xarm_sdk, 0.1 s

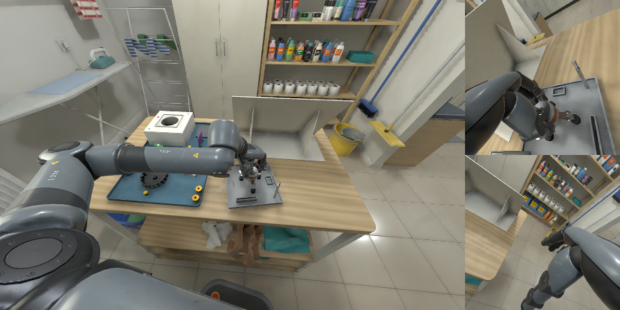R 381 -420 371, 1 0 -100, 100 0 1, 96, tips 17 -13 122, 29 106 123, 6 107 125, -18 107 121. L 483 39 78, -1 1 -100, -77 63 1, 36, tips 17 -20 124, 26 -73 125, 6 -73 125, -13 -42 57. Base. Head 15 45. Camera 130 19 512, 68 18 -71, 25 -97 0
right.set_servo_cartesian([381.4, -419.9, 370.6, 179.5, 0.0, 90.3])
right.set_gripper_position(850)
right.move_thumb(16.9, -12.7, 121.9)
right.move_index(29.1, 106.0, 123.5)
right.move_middle(5.6, 107.0, 124.6)
right.move_ring(-18.0, 106.8, 121.1)
left.set_servo_cartesian([483.5, 38.8, 77.9, 179.6, 0.0, -129.3])
left.set_gripper_position(322)
left.move_thumb(16.7, -19.8, 123.6)
left.move_index(25.9, -72.6, 124.6)
left.move_middle(5.6, -72.8, 124.6)
left.move_ring(-13.5, -42.1, 57.0)
base.move(0.0, 0.0, 0.0)
head.move(14.6, 45.2)

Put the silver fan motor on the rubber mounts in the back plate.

right.set_servo_cartesian([380.6, -419.0, 371.3, 179.5, 0.0, 90.3])
right.move_thumb(16.8, -12.7, 121.9)
right.move_index(29.1, 105.9, 123.5)
left.set_servo_cartesian([483.9, 36.9, 72.2, 179.9, 0.2, -128.7])
left.set_gripper_position(195)
left.move_thumb(19.9, -46.8, 116.5)
left.move_index(24.9, -59.2, 121.7)
left.move_middle(5.6, -59.5, 120.4)
left.move_ring(-13.3, -41.8, 57.2)
